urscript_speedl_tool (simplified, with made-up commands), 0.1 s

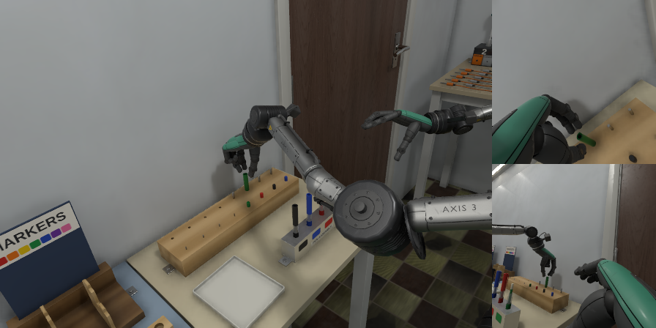R 327 470 856, -78 53 -34, -62 -70 36, 96, tips 15 -12 123, 21 106 124, 4 106 125, -13 107 122, -28 104 102. L -47 492 803, -5 100 5, 65 7 -76, 21, tips 15 -28 125, 24 -65 126, 7 -65 126, -10 -40 66, -21 -39 59. Base. Camera 610, -5 51 86, 100 10 0

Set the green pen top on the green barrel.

right: speedl(in_tool([0.000, 0.000, 0.000, 0.00, 0.00, 0.00]), a=5)
right: rq_move(0)
right: set_thumb([0.000, 0.000, 0.000])
right: set_index([0.000, 0.000, 0.000])
right: set_middle([0.000, 0.000, 0.000])
right: set_ring([0.000, 0.000, 0.000])
right: set_little([0.000, 0.000, 0.000])
left: speedl(in_tool([-0.002, -0.002, 0.058, 0.00, 0.00, 0.00]), a=5)
left: rq_move(197)
left: set_thumb([0.000, 0.000, 0.000])
left: set_index([0.000, 0.000, 0.000])
left: set_middle([0.000, 0.000, 0.000])
left: set_ring([0.000, 0.000, 0.000])
left: set_little([0.000, 0.000, 0.000])
set_base([0.000, 0.000, 0.00])
